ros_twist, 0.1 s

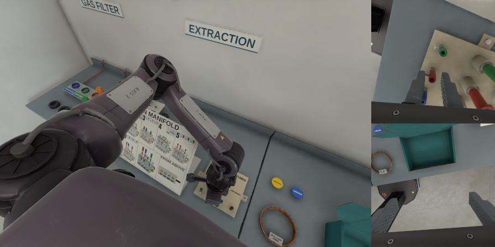R 352 -487 477, 0 0 -100, 0 -100 0, 110. L 316 64 46, 0 0 -100, 94 35 0, 24. Base. Head 36 52. Camera 116 42 726, 50 36 -79, 59 -81 0

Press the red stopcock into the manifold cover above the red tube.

right_twist: {linear: {x: 0.000, y: 0.000, z: 0.000}, angular: {x: 0.00, y: 0.00, z: 0.00}}
right_gripper: {position: 0.110}
left_twist: {linear: {x: 0.000, y: 0.000, z: 0.000}, angular: {x: -0.02, y: 0.04, z: -0.04}}
left_gripper: {position: 0.000}
cmd_vel: {linear: {x: 0.000, y: 0.000}, angular: {z: 0.00}}
head: {pan: 0.00, tilt: 0.00}
